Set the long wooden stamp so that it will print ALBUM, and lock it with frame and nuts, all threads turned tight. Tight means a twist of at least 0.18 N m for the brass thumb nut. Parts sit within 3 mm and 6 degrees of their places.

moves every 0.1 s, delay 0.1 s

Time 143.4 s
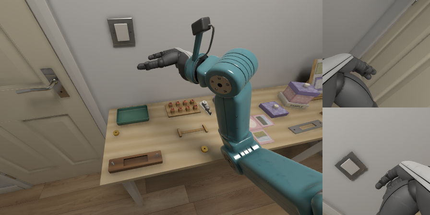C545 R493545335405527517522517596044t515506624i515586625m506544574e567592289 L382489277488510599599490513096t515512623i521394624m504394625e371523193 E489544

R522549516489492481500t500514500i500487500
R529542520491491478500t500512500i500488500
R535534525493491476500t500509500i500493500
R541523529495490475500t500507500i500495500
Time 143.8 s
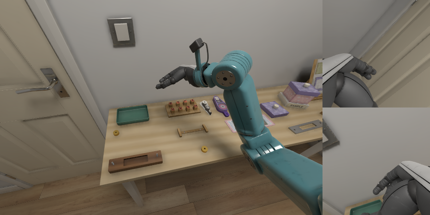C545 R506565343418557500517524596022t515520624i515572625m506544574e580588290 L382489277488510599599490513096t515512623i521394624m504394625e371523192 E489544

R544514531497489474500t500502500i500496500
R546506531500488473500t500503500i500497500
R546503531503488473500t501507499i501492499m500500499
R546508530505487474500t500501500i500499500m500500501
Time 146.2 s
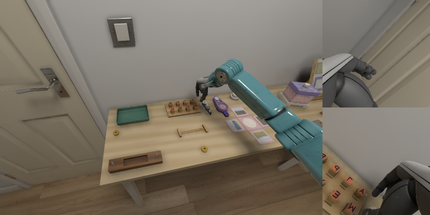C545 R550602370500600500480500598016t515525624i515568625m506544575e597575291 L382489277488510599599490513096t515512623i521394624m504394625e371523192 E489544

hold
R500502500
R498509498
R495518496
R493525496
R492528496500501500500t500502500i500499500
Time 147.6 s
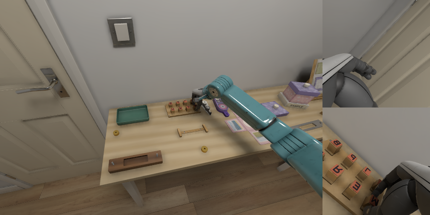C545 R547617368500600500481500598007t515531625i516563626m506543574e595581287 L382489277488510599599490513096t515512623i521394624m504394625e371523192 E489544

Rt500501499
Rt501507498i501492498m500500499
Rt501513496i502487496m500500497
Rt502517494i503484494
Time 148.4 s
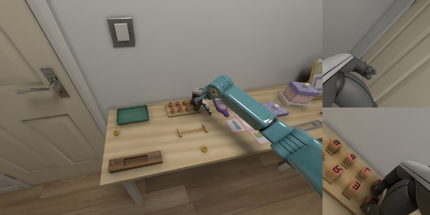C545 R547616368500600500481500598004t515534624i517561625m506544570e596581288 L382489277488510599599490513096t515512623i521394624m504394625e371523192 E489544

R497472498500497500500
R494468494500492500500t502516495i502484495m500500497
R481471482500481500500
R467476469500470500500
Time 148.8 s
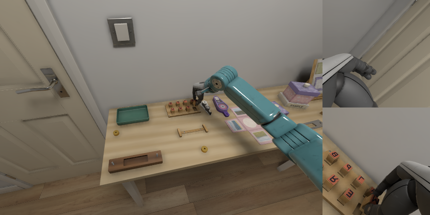C545 R545604366500600500472500596004t515534624i516561625m506544567e597577290 L382489277488510599599490513096t515512623i521394624m504394625e371523192 E489544

R459484461500460500500m500500497
R456490458499453500500
R455494459499449500500
R456497460499447500500i502484494m500501499
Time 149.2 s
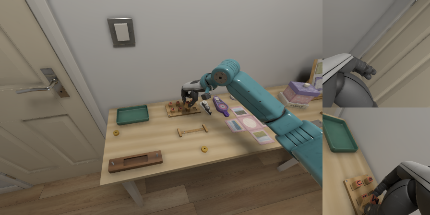C545 R527598350501600500422500562004t515534624i516561626m506544564e595575292 L382489277488510599599490513096t515512623i521394624m504394625e371523192 E489544

R459498461499447501500
R460499462499447501500
R460500463499447500500
R460500464499447500500
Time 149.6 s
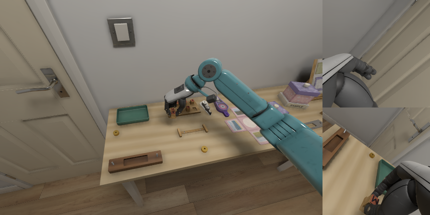C545 R510597333500600500401500489004t515533624i515561625m507545563e582574299 L382489277488510599599490513096t515512623i521394624m504394625e371523192 E489544

R460501463500447500500
R459501462500447501500
R457502460500447501500e443478512
R456504459500449500500e444465511
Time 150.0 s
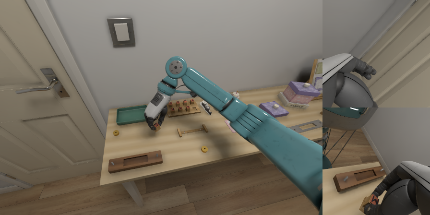C545 R494597319500600500431500428004t515533624i515561625m507545563e564572303 L382489277488510599599490513096t515512623i521394624m504394625e371522192 E489544

R458506461500454500500e444462506
R462508464500460500500e445467498
R468511470500470500500e452476493
R475512476500479500500e462484490
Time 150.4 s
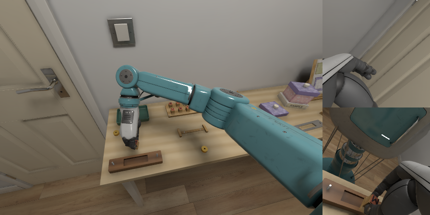C545 R475601301500600500500500400004t515533624i515561625m507545563e535555305 L382489277488510599599490513096t515512623i521394624m504394625e371523192 E489544

R484513485500486501500e475490492
R492512492500491501500e486493495
R497507497
hold
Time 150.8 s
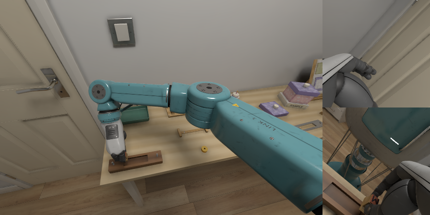C545 R469606295500600500519500402004t515533624i515561625m507545563e527552302 L382489277488510599599490513096t515512623i521394624m504394625e371523192 E489544

hold
hold
R501505501500502500500
R502509503499504499500
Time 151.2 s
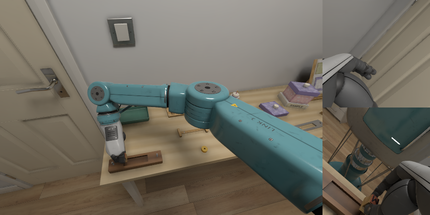C545 R468606295500600500518500402004t515533624i515561625m507545563e528552302 L382489277488510599599490513096t515512623i521394624m504394625e371523193 E489544

R502513502
R500514500
R500513500
R500510500
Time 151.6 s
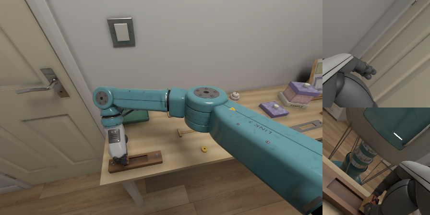C545 R469611296501600499515499401004t515533624i515561625m507545563e527555302 L382489277488510599599490513096t515512623i521394624m504394625e371523192 E489544

R499507500
R498505500
R498504500
R498503500
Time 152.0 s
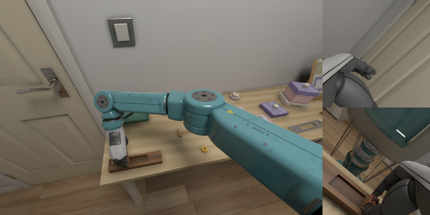C545 R468614296501600499515499401004t515533624i515561625m507545563e526557301 L382489277488510599599490513096t515512623i521394624m504394625e371523192 E489544

hold
hold
hold
Rt501508498i501492498
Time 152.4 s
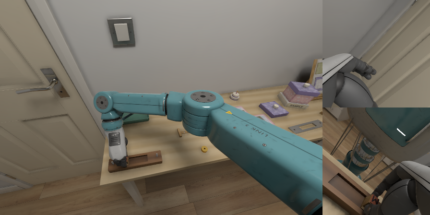C545 R468615296501600499515499401004t515533624i515560625m507545563e526557301 L382489277488510599599490513096t515512623i521394624m504394625e371523192 E489544

Rt500501500i500499500
Rt500499500i500501500
Rt500499500i500502500
Rt500498500i500502500
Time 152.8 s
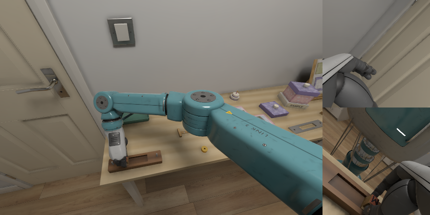C545 R468615296501600499515499401007t515531625i515562626m507545563e526557301 L382489277488510599599490513096t515512623i521394624m504394625e371523192 E489544

Rt501498500i500503500
Rt501496500i500504500m500498503
Rm500497505
Rm500499507
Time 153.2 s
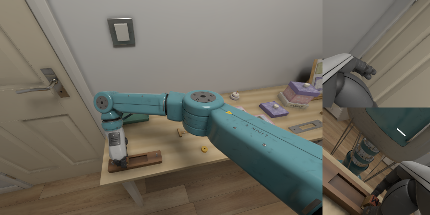C545 R468615296501600499515499401012t515528625i515566626m507543566e526557301 L382489277488510599599490513096t515512623i521394624m504394625e371523192 E489544

Rm500500504
Rm500500503
Rm500500502
R500495500t500499500m500500502
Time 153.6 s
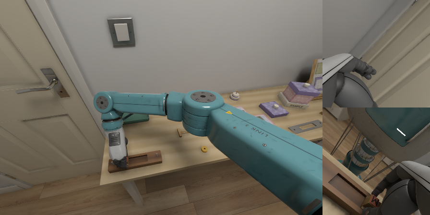C545 R468615296501600499515499401013t515527625i515567626m507542570e526557301 L382489277488510599599490513096t515512623i521394624m504394625e371523192 E489544

R500486500m500500502
R501478501500502500500t500498500i500501500m500500502
R503473504500505499500m500500502e508484507
R510475513500513497500m500501502e517484511
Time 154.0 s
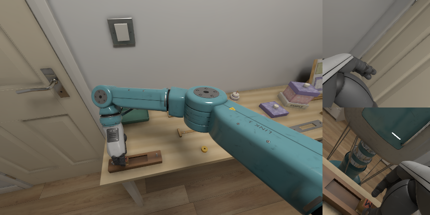C545 R469606296501600499512499401015t515526625i515568626m507542573e528553303 L382489277488510599599490513096t515512623i521394624m504394625e371523193 E489544

R520481526500525494500e530489514
R528487536499535492500e540494515
R530492538498541491500e543496513
R528496536496543491500e542498509
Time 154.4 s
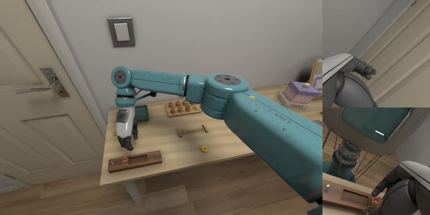C545 R479600309511599495465499407016t515525625i515568626m507543574e543549308 L382489277488510599599490513096t515512623i521394624m504394625e371523192 E489544

R526498534495543492500e540500507
R525499533494543493500e541501504
R524500532493543494500e541501502
R524500531492543495500e541501499
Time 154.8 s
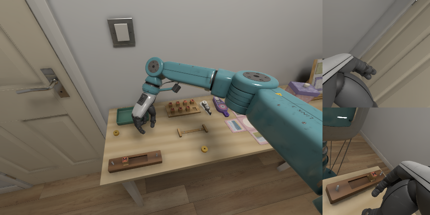C545 R490599323513597478415499447016t515525625i515568626m507543574e561549310 L382489277488510599599490513096t515512623i521394624m504394625e371523193 E489544

R525500531491543496500e542501497
R525500530491543498500e543501494
R526501530491543499500e543501491
R526502530491543501500e543501488
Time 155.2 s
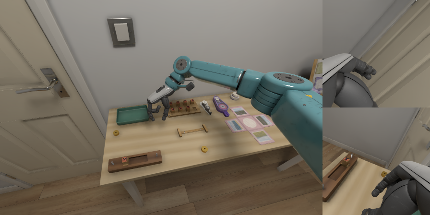C545 R501599336496592461400500509016t515525625i515568626m507543574e579550308 L382489277488510599599490513096t515512623i521394624m504394625e371523192 E489544

R527503529491543503500e542501486
R528504530491543504500e540500484
R530505531492543505500e537498482
R530507531493542506500e532497483
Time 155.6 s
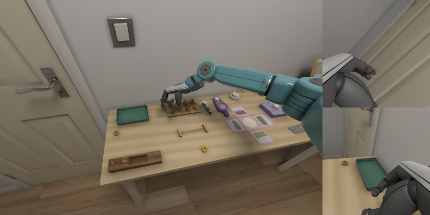C545 R512601349465586462426500567016t515525625i515568626m507543574e596549301 L382489277488510599599490513096t515512623i521394624m504394625e371523192 E489544

R529508530495539507500e526496485
R526512527496534507500e518496489
R522515523497527506500
R515516517499520504500
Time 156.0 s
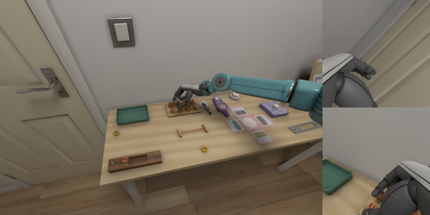C545 R522605361442579480468500595016t515525625i515568626m507543574e604548296 L382489277488510599599490513096t515512623i521394624m504394625e371523192 E489544

R508515509500513502500
R503511504500507501500
hold
R500501500500501500500
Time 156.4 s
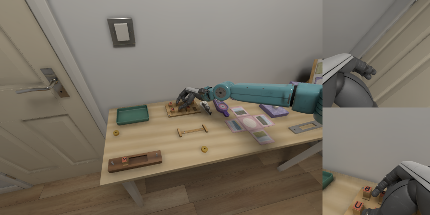C545 R524610364438577487480500598016t515525625i515568626m507543574e605548296 L382489277488510599599490513096t515512623i521394624m504394625e371523192 E489544

R500500500
hold
R497502500
R491505498
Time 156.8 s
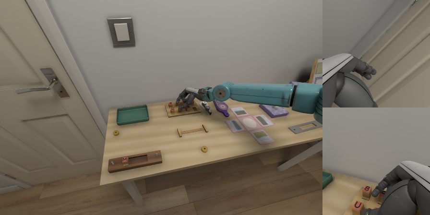C545 R524610364438578488481500598016t515525625i515568626m507543574e604547296 L382489277488510599599490513096t515512623i521394624m504394625e371523192 E489544

R486510497
R484513497
R487514497t500502499i500497499
R493512498t500507499i500493499m500500499
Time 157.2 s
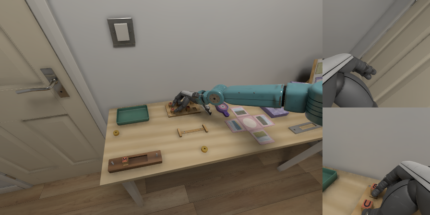C545 R518615363438578488480500598015t515525624i515568626m507543574e600548299 L382489277488510599599490513096t515512623i521394624m504394625e371523192 E489544

R497508500t500503500i500497500m499500500e495501503
R499504500t500503500i500496500e497499502
R500501500t500503500i500496500
Rt500503500i500495500
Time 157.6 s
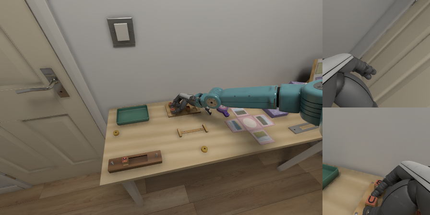C545 R517617362438578488480500598009t515529624i516563625m506543574e599548300 L382489277488510599599490513096t515512623i521394624m504394625e371523192 E489544

Rt500503500i500495500
Ri500497499
Rt500508498i501492497m500500498
Rt501514496i502487495m501500497
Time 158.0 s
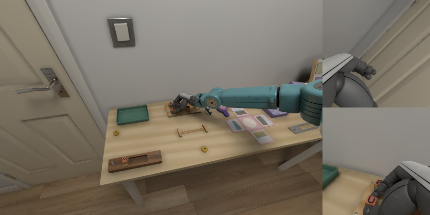C545 R517617362438578488480500598006t515531624i516560625m506543574e599548300 L382489277488510599599490513096t515512623i521394624m504394625e371523192 E489544

Rt501515495i502486495
Rt501516495i502486495m500500497
R500495500m500500497
R500487500m500500497
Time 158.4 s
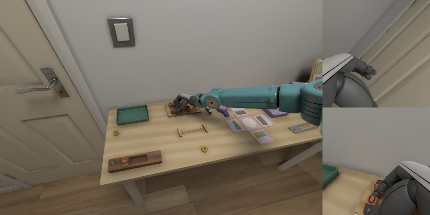C545 R517617362438578488480500598005t515532624i516559625m506543570e599548300 L382489277488510599599490513096t515512623i521394624m504394625e371523192 E489544

R500477500m500500497
R499471498
R493470490t502515495m500500497
R483474475499500500500
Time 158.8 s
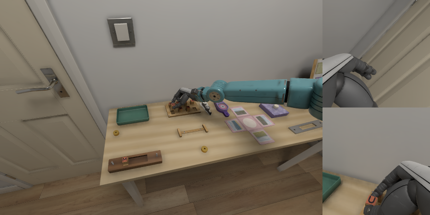C545 R517607362438578488481500598005t515532624i516559625m506544567e601545299 L382489277488510599599490513096t515512623i521394624m504394625e371523192 E489544

R475480462m500500497
R470486455
R468492452
R467496451m500501499e495515502
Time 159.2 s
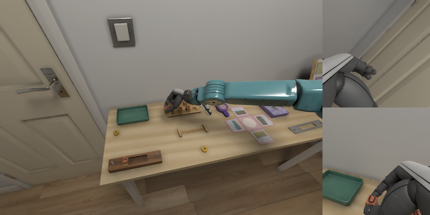C545 R504599343438578488481501598004t515532624i516560625m507544564e604546296 L382489277488510599599490513096t515512623i521394624m504394625e371523192 E489544

R467498451500500501500e488514506
R467499451e483515508
R467501451e477518510
R467503450e470519512
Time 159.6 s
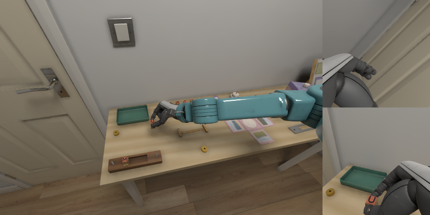C545 R490599322438577488481500598005t515532624i516560625m507545563e597553300 L382489277488510599599490513096t515512623i521394624m504394625e371523193 E489544

R469505453e466520512
R472506457e464521509
R476509463e466521506
R481511470500500500500e470519503
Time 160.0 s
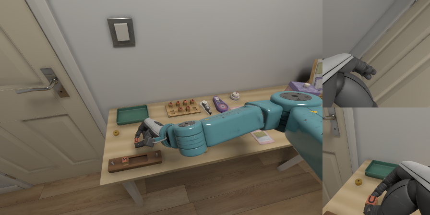C545 R477601303438577488481500598005t515532624i516560625m507545563e582562304 L382489277488510599599490513096t515512623i521394624m504394625e371523192 E489544

R487512479e479516500
R492512488e488512498
R497509495
R499505499
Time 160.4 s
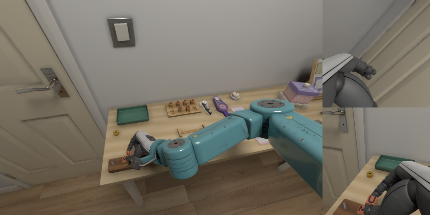C545 R473606297438577488481500598005t515532624i516560625m507545563e576567304 L382489277488510599599490513096t515512623i521394624m504394625e371523192 E489544

hold
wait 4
R501500501
hold
hold
